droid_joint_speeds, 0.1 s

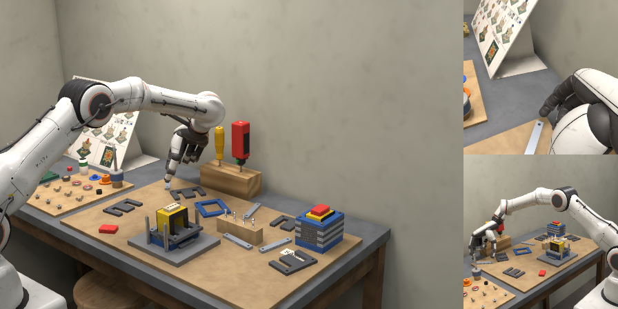R joints 2 51 58 25 76 -76, 772 163 858, -29 30 -91, 73 68 -1, 52, tips 21 16 176, 22 116 178, 9 62 106, -14 57 94, -30 56 85. Torso joints 407. Base. Camera -415 -1049 1496, 73 59 -33, 62 -78 -2

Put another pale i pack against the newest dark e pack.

[0.00, 0.05, 0.08, 0.08, -0.11, -0.07, 0.62, 0.000, 0.000, 0.000, 0.000, 0.000, 0.000, 0.000, 0.000, 0.000, 0.000, 0.000, 0.000, 0.000, 0.000, 0.000, -0.001, 0.000, 0.000, 0.00]
